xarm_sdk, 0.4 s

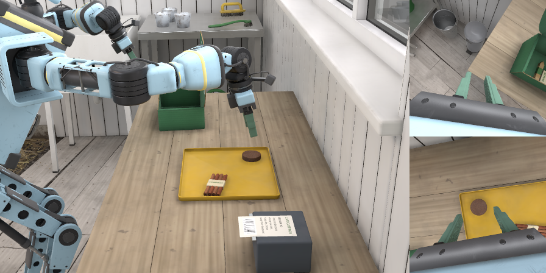R 589 -564 104, 20 -10 -98, -43 -90 0, 70. L 537 155 144, 45 -8 -89, -18 -98 -1, 30. Base. Camera -194 -1694 669, 45 80 -40, 87 -50 -3
right.set_servo_cartesian([588.5, -564.1, 103.8, 179.8, -12.6, -25.3])
right.set_gripper_position(541)
left.set_servo_cartesian([536.8, 155.1, 143.5, -179.5, -27.0, -10.7])
left.set_gripper_position(235)
base.move(0.0, 0.0, 0.0)

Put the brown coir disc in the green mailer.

right.set_servo_cartesian([586.5, -563.1, 41.2, 179.9, -12.7, -25.2])
left.set_servo_cartesian([536.9, 154.9, 143.6, -179.5, -27.0, -10.7])
